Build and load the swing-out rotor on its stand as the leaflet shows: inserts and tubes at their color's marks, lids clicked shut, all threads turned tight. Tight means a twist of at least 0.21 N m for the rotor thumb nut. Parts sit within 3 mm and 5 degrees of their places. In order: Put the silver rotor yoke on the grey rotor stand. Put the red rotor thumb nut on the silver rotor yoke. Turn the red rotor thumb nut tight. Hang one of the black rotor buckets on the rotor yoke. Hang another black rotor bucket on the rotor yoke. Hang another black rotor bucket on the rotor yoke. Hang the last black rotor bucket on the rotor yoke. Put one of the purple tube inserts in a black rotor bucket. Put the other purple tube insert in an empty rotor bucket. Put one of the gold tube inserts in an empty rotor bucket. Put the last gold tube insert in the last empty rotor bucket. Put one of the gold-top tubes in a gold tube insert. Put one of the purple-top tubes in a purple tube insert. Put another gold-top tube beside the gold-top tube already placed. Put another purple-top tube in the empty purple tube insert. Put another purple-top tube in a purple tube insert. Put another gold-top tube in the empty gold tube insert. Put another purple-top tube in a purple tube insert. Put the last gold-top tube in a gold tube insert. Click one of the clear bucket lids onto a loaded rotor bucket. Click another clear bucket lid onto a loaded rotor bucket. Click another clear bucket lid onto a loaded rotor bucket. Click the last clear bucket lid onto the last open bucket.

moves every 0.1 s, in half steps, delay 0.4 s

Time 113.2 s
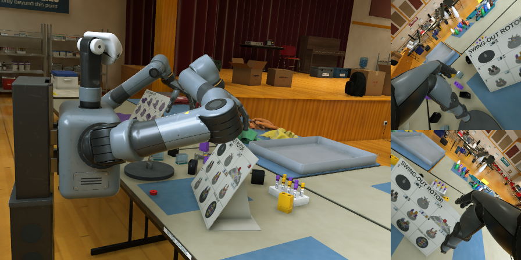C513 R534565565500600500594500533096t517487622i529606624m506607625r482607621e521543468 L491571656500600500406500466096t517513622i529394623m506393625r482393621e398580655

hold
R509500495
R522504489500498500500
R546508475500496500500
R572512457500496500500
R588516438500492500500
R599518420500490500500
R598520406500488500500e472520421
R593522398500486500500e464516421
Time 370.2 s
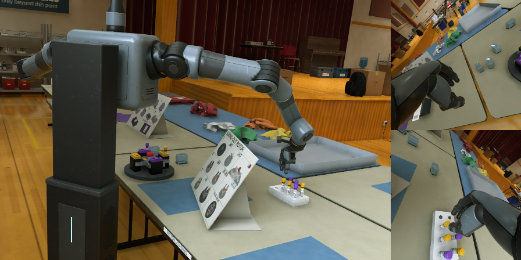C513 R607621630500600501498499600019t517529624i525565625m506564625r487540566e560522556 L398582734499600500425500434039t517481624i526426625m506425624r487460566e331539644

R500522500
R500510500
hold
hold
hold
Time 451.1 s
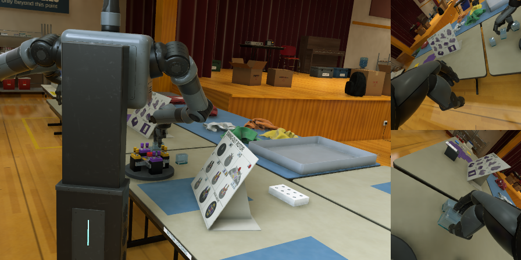C513 R462626727500600502459498591029t516525623i526571624m506571624r487540560e516562627 L343582714499600500451500413039t517481624i526426625m506425624r487460566e310539606

R476452417504422502500t506538483r500501499
R476462414502422503500
R475470412503422505500
R473478409501424506500
R473486404500426504500
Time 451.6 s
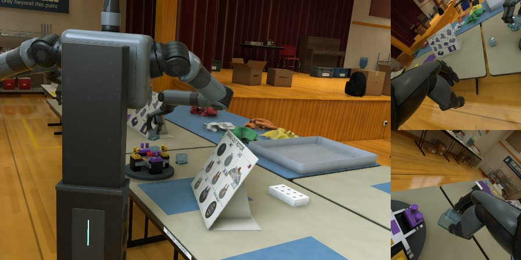C513 R456608708497600508411494544029t516525623i526571624m506571624r487542558e533548625 L343582714499600500451500413039t517481624i526426625m506425624r487460566e310539606

R474494406500432504500
R473504409499440505500
R478512420498452504500
R482516436499466503500
R488514456499478503500
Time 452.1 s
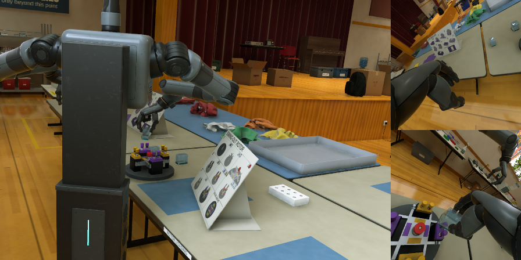C513 R450603686489599507402491483029t516525623i526571624m506571624r487542557e536544624 L343582714499600500451500413039t517481624i526426625m506425624r487460566e310539606

R492512475498488501500
R496506489
hold
hold
hold
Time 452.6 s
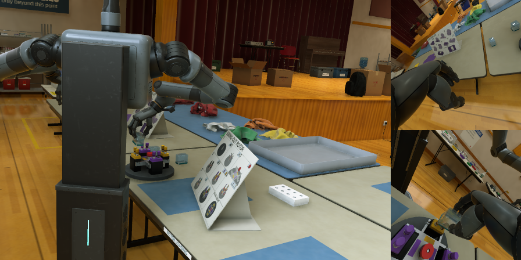C513 R445606668485599502414488450029t516525623i526571624m506571624r487542557e535547623 L343582714499600500451500413039t517481624i526426625m506425624r487460566e310539606

hold
R501514502
R501528502
R502538499
R502540499
R500534500
R500522500
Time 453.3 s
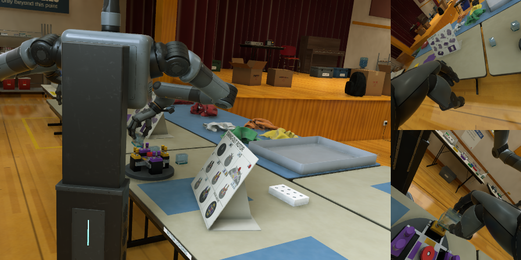C513 R445608668485599502414488450029t516525623i526571624m506571624r487542557e535548623 L343582714499600500451500413039t517481624i526426625m506425624r487460566e310539606

R500514500
R500510500t507538484r500501499
R497506499
R496502500
R494502501
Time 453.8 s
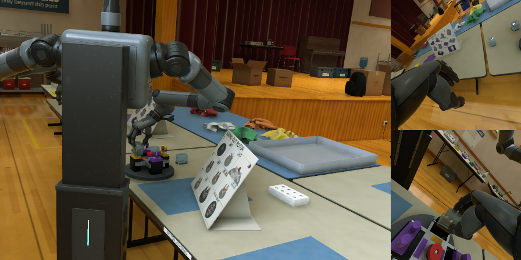C513 R445617668485599501414488450029t516525623i526571624m506571624r487542557e532552622 L343582714499600500451500413039t517481624i526426625m506425624r487460566e310539606

R495502503
R498504501
R500504500502500499500e500494504
R497506499500500493500
R495506499499500487500
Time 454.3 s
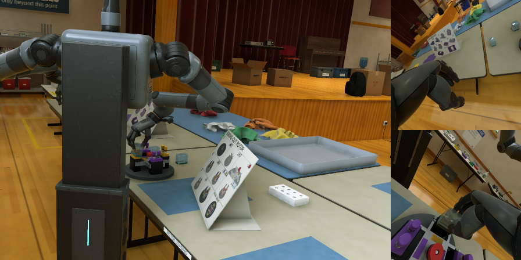C513 R444619668485599501414488450029t517525623i526571624m506571624r486543556e531553623 L343582714499600500451500413039t517481624i526426625m506425624r487460566e310539606

R493506500499500482500
R491506501499500479500
R494504501499500487500
R497500499
hold
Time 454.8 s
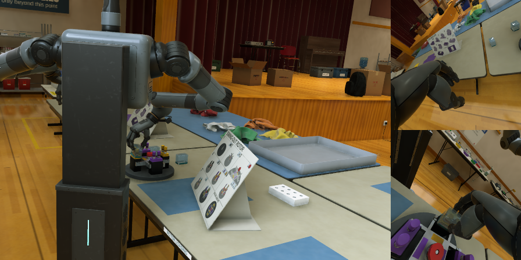C513 R443620668490600501414492450029t517525623i526571624m506571624r486543556e530552625 L343582714499600500451500413039t517481624i526426625m506425624r487460566e310539606

hold
hold
hold
R500508500
R502514499
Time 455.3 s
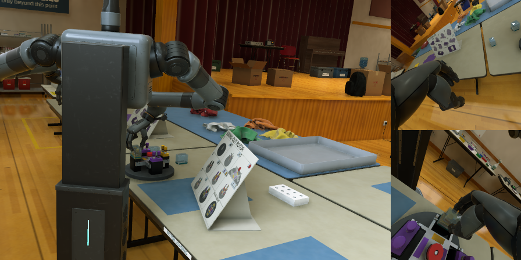C513 R442621669500600500413500450029t517525623i526571624m506571624r486543556e527551628 L343582714499600500451500413039t517481624i526426625m506425624r487460566e310539606

R502518499
R502526499
R503530498499500498500t504539483i498479494m500481493
R503534498
hold
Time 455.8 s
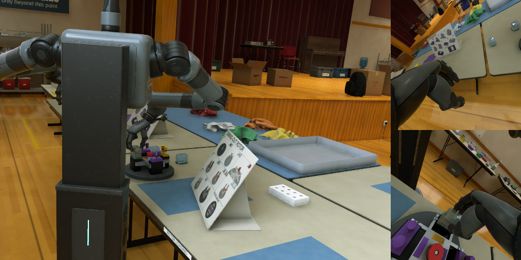C513 R442622669500600501413500450029t517525623i526571624m506571624r486543556e527551628 L343582713499600500451500413039t517481624i526426625m506425624r487460566e310539606

R503530498
R503512498
R503494498
R502484499
R502478499
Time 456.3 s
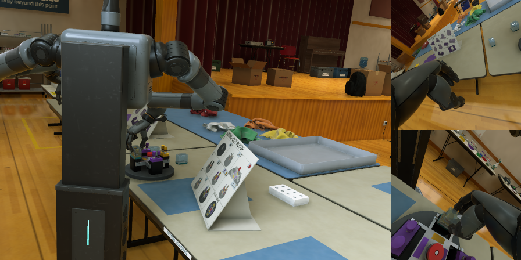C513 R442622669500600502413501451029t517525623i526571624m506570624r486543556e526552628 L343582713499600500451500413039t517481624i526426625m506425624r487460566e310539606

R502482499
L502498496
R500496500
hold
hold
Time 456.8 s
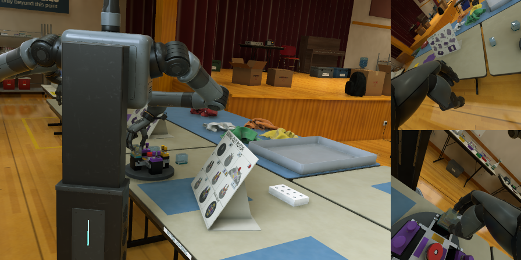C513 R442619668501600500413501450029t516525623i526571624m506571624r486543556e528551628 L343582714499600500452500413039t517481624i526426625m506425624r487460566e310539606

L500500500
hold
L499498498
hold
R498502501
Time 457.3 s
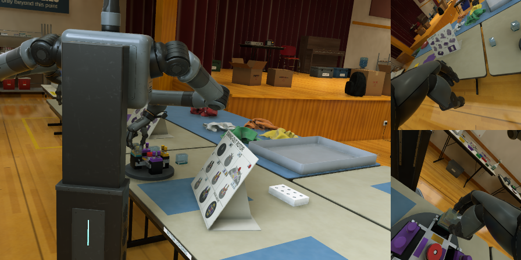C513 R442619668500600500413501450029t516525623i526571624m506571624r486543556e528550628 L343582714499600500451500413039t517481624i526426625m506425624r487460566e310539606

R497510499
R498516497
R501514497
Rt507539483m500480492
R500502500
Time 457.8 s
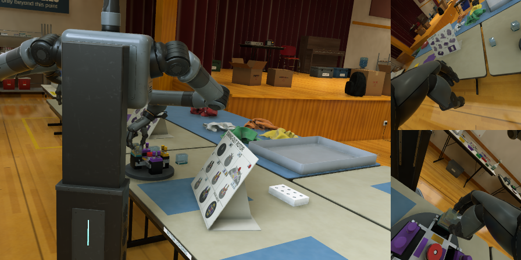C513 R442619669500600500413501450029t516525623i526571624m506571624r486543556e527551628 L343582714499600500451500413039t517481624i526426625m506425624r487460566e310539606

hold
hold
R502502499t505534487i498482495m500483493
Rt502515497i499492499m500493498
Rt500499500i500501500m500500501
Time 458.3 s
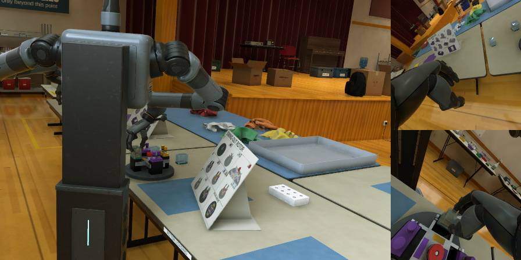C513 R442622668500600501413500450029t516525623i526571624m506571624r486543556e527552628 L343582714499600500451500413039t517481624i526426625m506425624r487460566e310539606

Rt500499500i500501500m500501500
R502502499t500499500i500502500m500502500
Rt500499500i500502500m500502500
Rt500496500i500504500m500504500
Rt501492500i501507500m500506500r500499504
Rt501494500i500504500m500504500r500499505
Rt500497500i500501500m500501500r500499505
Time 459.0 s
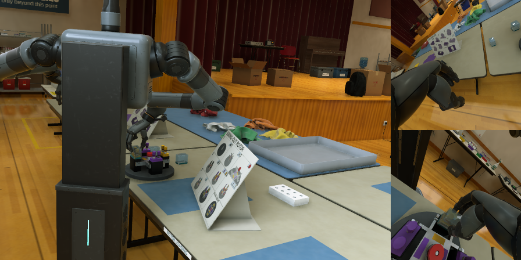C513 R442622668500600500413501450035t516522623i526573625m506573625r486543556e527552628 L343582714499600500451500413039t517481624i526426625m506425624r487460566e310539606

Rr500499505
Rr500499505
R500498500r500499504
hold
R500496500
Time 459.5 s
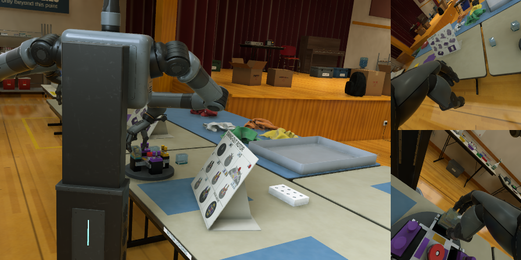C513 R442622668500600500413501450046t517515623i526578625m506578625r487542561e527552628 L343582714499600500451500413039t517481624i526426625m506425624r487460566e310539606

R500486500
R500474500
R507460508
R520454521
R546466545
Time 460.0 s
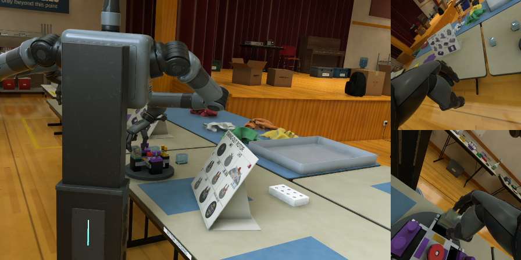C513 R442621668500600500413501450046t517515623i526578625m506578625r487541566e527552628 L343582714499600500451500413039t517481624i526426625m506425624r487460566e310539606

R569486573500502500500
R584506585500512500500e505482509
R589520589500528500500e505488504
R581524584500552500500e513496490
R570526570500570500500
